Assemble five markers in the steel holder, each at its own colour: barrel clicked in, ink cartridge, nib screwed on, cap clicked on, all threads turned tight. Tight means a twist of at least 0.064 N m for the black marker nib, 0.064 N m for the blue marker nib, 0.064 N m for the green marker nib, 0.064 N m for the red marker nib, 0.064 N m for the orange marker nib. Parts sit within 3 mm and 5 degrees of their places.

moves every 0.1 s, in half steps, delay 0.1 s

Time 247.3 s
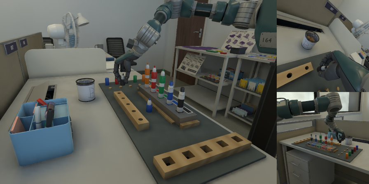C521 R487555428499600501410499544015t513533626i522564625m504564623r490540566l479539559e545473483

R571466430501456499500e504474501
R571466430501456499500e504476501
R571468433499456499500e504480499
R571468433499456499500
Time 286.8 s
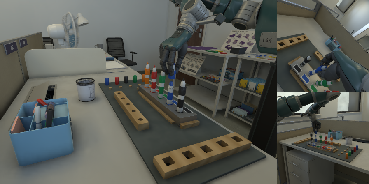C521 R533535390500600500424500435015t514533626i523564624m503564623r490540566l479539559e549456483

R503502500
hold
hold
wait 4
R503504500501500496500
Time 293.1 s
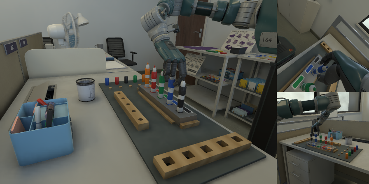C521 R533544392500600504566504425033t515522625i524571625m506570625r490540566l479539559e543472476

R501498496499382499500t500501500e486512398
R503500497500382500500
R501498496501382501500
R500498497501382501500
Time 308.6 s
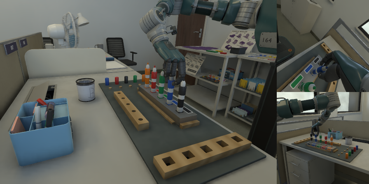C521 R532544392500600500569500427024t513528625i522567624m503568623r490540566l479539559e543470476

R503498497501386501500t501497500i501502501m502502502
R503500497501386501500t501500500i501499501m502499501
R503500497503384500500i500498500m501497500
R503500497503384500500e505498408
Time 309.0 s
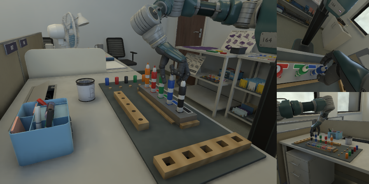C521 R532544391500600499600500500036t515522625i524572626m506573625r490540566l479539559e540473456

R501498496501386501500
R501498496501386501500
R503498497501386501500e514466449
R503500497503386503500e517450460
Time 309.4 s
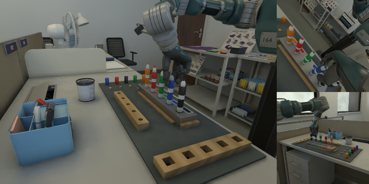C521 R532544391501600499568500573033t515522625i523571625m506571625r490540566l479539559e542472441

R503498497503386503500
R504500499501386501500
R503498500500386500500
R504498499500386500500e504464527
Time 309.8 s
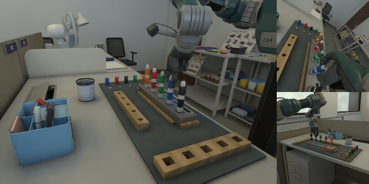C521 R532544390500600500492500600033t515522625i523571625m506571625r490540566l479539559e544463437

R504498499500386500500e501474541
R504500499501386501500
R503500500501388501500
R504498499500388500500
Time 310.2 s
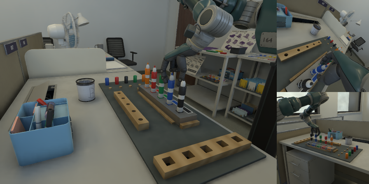C521 R532544390500600500421500561033t515522625i523571625m506571625r490540566l479539559e544457446

R503498500500386500500
R503498500500386500500
R504500501500390500500e508532619
R501500501500406500500e509540606
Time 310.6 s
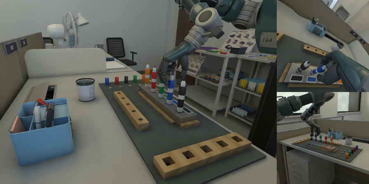C521 R533544390501600500401501484033t515522625i523571625m506571625r490540566l479539559e545455465

R500500503500426500500e511534582
R500498500499458501500
hold
R501500499500498500500
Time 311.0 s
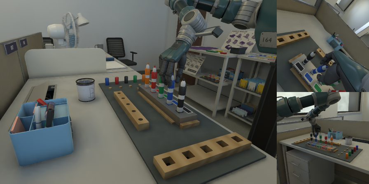C521 R533544391500600500423500436033t515522625i523571625m506571625r490540566l479539559e547461481

R501500499
hold
Rt501509500i498496501m498495501
Rt501512500i499492499m498492498
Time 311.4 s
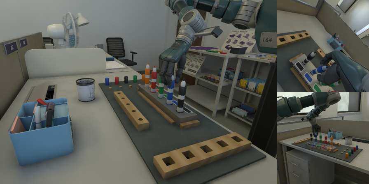C521 R533544390500600500424500435033t515522625i523571625m506571625r490540566l479539559e547461482

Rt501512500i499491498m498491497
Rt501513498i500491497m499491496
Rt501515497i499491497m500491496
Rt501518495i499491497
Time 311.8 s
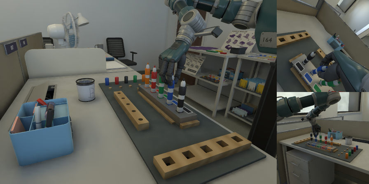C521 R533544390500600500424500435016t516532625i522563624m503564624r490540566l479539559e547461482

Rt500518495m501492496
Rt499518495
Rt498518494
Rt497519494m500491496
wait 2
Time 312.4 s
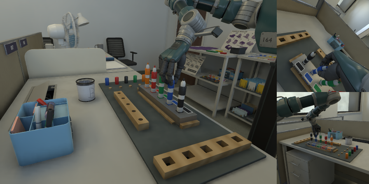C521 R533544391500600500424501435014t515534626i522562624m503564624r490540566l479539559e547461482

R501500499500526500500
R501500496500556500500
R503500494500584500500
R501500496499600501500
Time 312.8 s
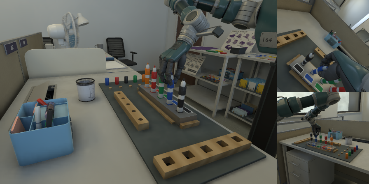C521 R533544390501600500413501450014t513534625i522562624m503565624r490540566l479539559e546462478

R501500496500610503500e484504392
R501500496501612501500
R503500497501612501500
R501500499500610500500
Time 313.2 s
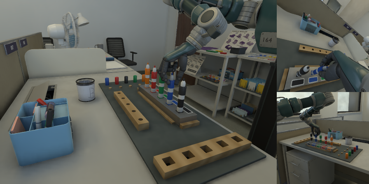C521 R533544390500600500403500523014t512534625i522561624m503565624r490540566l479539559e542463458

R501500501500610500500e505506425
R501500501501610499500e512486429
R500498500500610500500e510494442
R500500500500610500500
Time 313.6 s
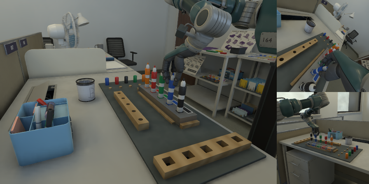C521 R532544390500600500449500586014t512534625i522561624m503565624r490540566l479539559e543464442

R503500503500612500500
R503500503500610500500
R503500503500610500500
R504500504500610500500
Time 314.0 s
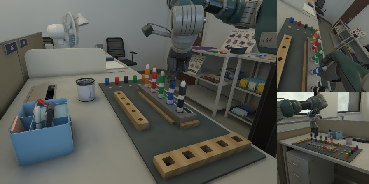C521 R531545390500600500526500597014t512534625i522561624m503565624r490540566l479539559e543469438

R506500503499610499500
R506500503499610499500
R504500501500610500500
R504500501500610500500
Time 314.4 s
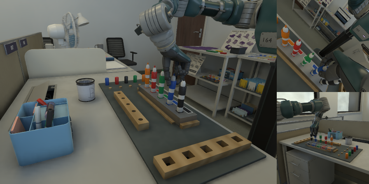C521 R532545391500600500587500549014t512534625i522561624m503565624r490540566l479539559e541474446

R506500500500610500500e501500589
R506500500500608500500
R506498500500588500500
R504498499499568499500
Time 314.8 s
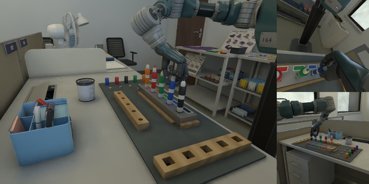C521 R532545392500600501596500472014t508534625i522560623m503566624r490540566l479539559e541474463

R503500497499558499500
R503500497500556500500
R503498497499556501500
R503498497499552501500e514480540
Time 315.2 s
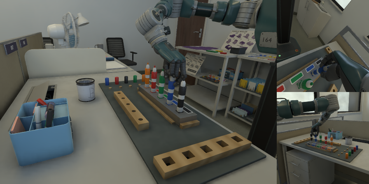C521 R533545392501600501574500433012t504534624i522557622m503567624r490540566l479539559e543473475

R501498499500534500500t512518495i499498499m501490496
R501498499500514500500t512518496i499500500
Rm500489496
hold
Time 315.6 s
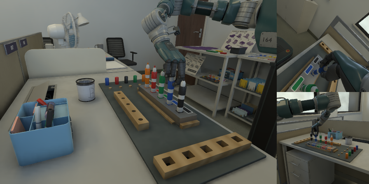C521 R533545392501600500555500417012t504534624i521556622m504567624r490540566l479539559e545470480

Rt507513497m500491497
Rt502504499m500497499
Rt500499500m501500500
Rt500499500i500502500m500501500
Rt501499500i500503500m500502500
Rt501498500i500504501m500503500
Rt503494499i500508501m500506500
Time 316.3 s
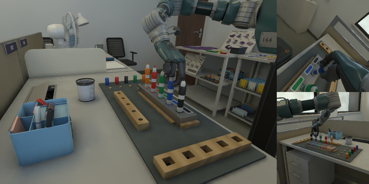C521 R533545392501600500555500417017t504532625i521558622m503570624r490540566l479539559e545470480

Rt506487500i501517503m501510501
Rt508490500i502520502m502507501
Rt507494500i502511501m502503500
R503498500t505499500i502501500m502498500
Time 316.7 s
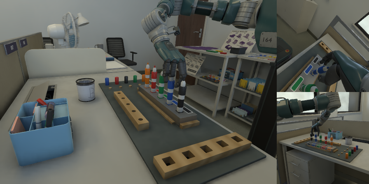C521 R533545391501600500555500417042t511521624i522577625m505579625r490540566l479539559e545470480

R503482500i501495500m501497500
R503462500i500495500m501496500
R500434506501492501500t501501500m500496500
R494418514501478501500
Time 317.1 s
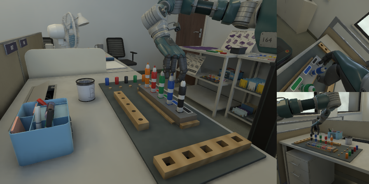C521 R533540392501600500556500417038t514521624i524573625m506575625r490540566l479539559e545468481

R483420534500454500500i500499501m500498500
R473440552501430499500
R467470563501414499500
R464496566501408499500
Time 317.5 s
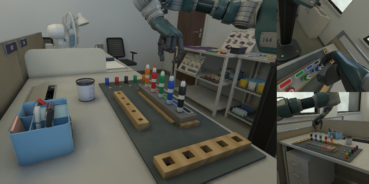C521 R528525400500600500583500443036t515521624i524572626m506572625r490540566l479539559e545465480

R463512568501406499500
R463516571501404501500e489506458
R463518571501404501500e492500463
R463518571503406500500e497490472
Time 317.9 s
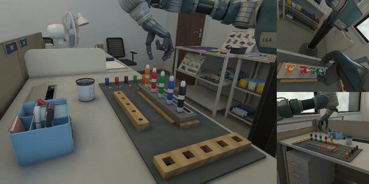C521 R520527415500600499600500507036t515521624i524572626m506572625r490540566l479539559e543467472

R463518571503406500500e500480480
R461518569501404501500e506470492
R461518572503404503500e507478510
R461518572504406501500e510488527
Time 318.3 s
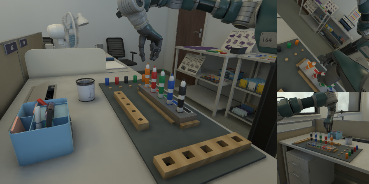C521 R511531429501600499573500568036t515521624i524572626m506572625r490540566l479539559e543463469

R460516573503406500500e512492544
R461518572501404501500e515494555
R461518572501404501500e521504572
R461518572501406501500
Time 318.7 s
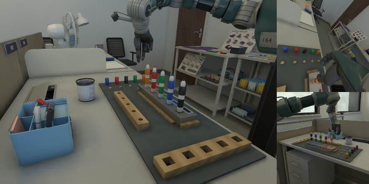C521 R503534444501600499514500599036t515521624i524572626m506572625r490540566l479539559e546461478

R460516573501406501500
R463518571501404501500e547534608
R461522569501404501500e556558613
R463530571501406501500e564564608
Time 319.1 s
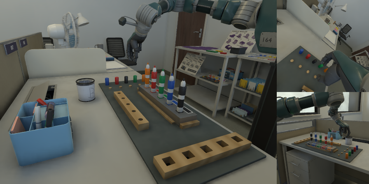C521 R495538459501600500449501586036t515521624i524572626m506572625r490540566l479539559e553464497

R464546566500412503500
R469564556500422503500
R481576538500446503500e534544540
R491574520500468503500e514536517
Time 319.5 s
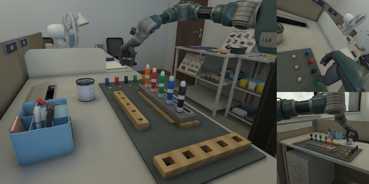C521 R488549472501600500410501544036t515521624i524572626m506572625r490540566l479539559e565475516

R499556507
R501536501499494501500
R501518499
R503508500500500500500
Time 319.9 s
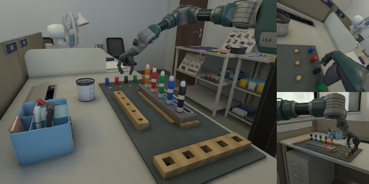C521 R487559474500600500406500535036t515521624i524572626m506572625r490540566l479539559e567480517

hold
hold
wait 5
R504504499
R504512499
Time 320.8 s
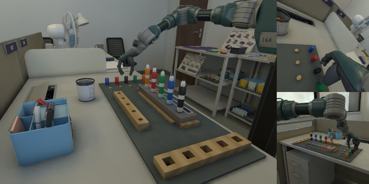C521 R487560474500600500406500535036t515521624i524572626m506572625r490540566l479539559e567480517

R504522499
R503526500
R501522499499502501500
R501516499
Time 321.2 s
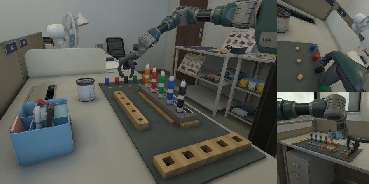C521 R487565474500600500407500536036t515521624i524572626m506572625r490540566l479539559e566481516

R501508499
hold
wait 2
Rt500509501i498496501m498496501
Rt500510500i499492498m498492497
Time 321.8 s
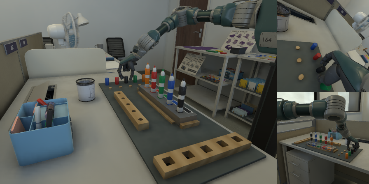C521 R487566474500600500407500536036t515521624i524572626m506572625r490540566l479539559e565482516

Rt501511500i499491498m498492497
Rt502512499i500491498m499492497
Rt502512498i499493498m500494498
Rt502513497i499492497m500494498
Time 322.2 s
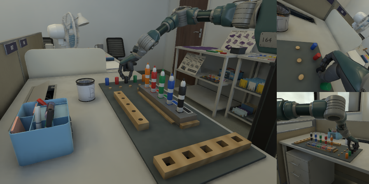C521 R487566474500600500407500536015t516533625i522563624m504564623r490540566l479539559e565482516

Rt501516495i499492497m500493497
hold
Rt499516495
Rt498517495
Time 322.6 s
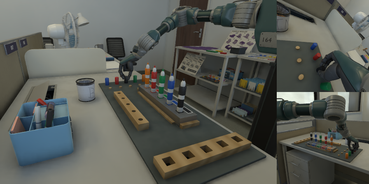C521 R487566474500600500407500536012t517535625i522562624m503562622r490540566l479539559e565482516

Ri499493498
hold
R503496500
R503478500
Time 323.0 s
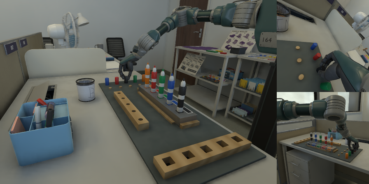C521 R487566473500600500407500536012t515535625i522562624m503562622r490540566l479539559e565482516

R503452500
R503424500
R506406497
R507398490500498500500
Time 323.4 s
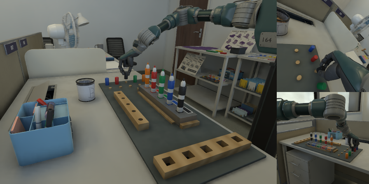C521 R487558474500600500407500536012t515535625i522562624m503563622r490540566l479539559e568480518

R513398479500496500500
R523408461501494499500
R533422442501492499500e493474490
R540444424500490500500
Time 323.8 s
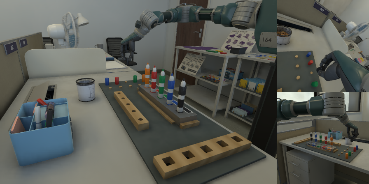C521 R489537470500600500406500534012t515535625i522562624m503563622r490540566l479539559e570477520

R544462414500490500500
R547476411500488500500
R549484410500488500500
R550486408500488500500
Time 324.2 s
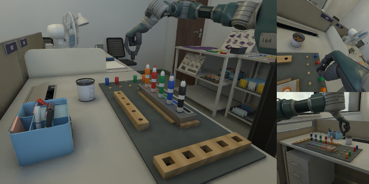C521 R497529453500600500404500527012t515535625i522562624m503563622r490540566l479539559e566473516

R551488407500488500500
R550486406500486500500e465474453
R549486407500486500500e465472447
R550486408500488500500e465474442
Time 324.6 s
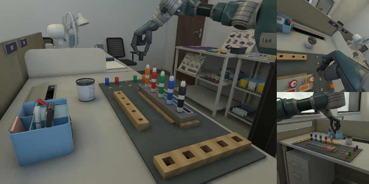C521 R507526434499600500402499518012t515535625i522562624m503563622r490540566l479539559e559468507

R550488408500488500500e465480436
R550486408500488500500e468474433
R551486407500488497500
R551484407499488499500
